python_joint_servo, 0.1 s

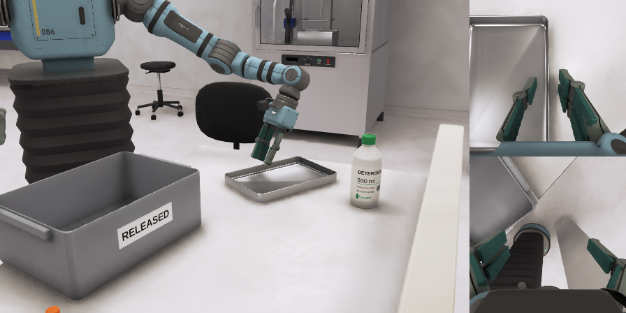R joints 70 0 45 0 -115 0, 552 -212 1126, 0 0 -100, 0 -100 0, 120. L joints 24 51 47 71 -94 69, 349 479 950, 9 -45 -89, -98 -21 1, 36. Torso joints 488. Camera 1511 -28 1390, -89 32 -33, 34 94 -1
right.servo_j([1.215, 0.000, 0.793, 0.000, -2.008, 0.000])
right.gripper.move(0.120)
left.servo_j([0.415, 0.889, 0.816, 1.238, -1.643, 1.213])
left.gripper.move(0.036)
torso.move(0.488)

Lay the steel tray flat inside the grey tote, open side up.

left.servo_j([0.446, 0.854, 0.726, 1.189, -1.608, 1.150])
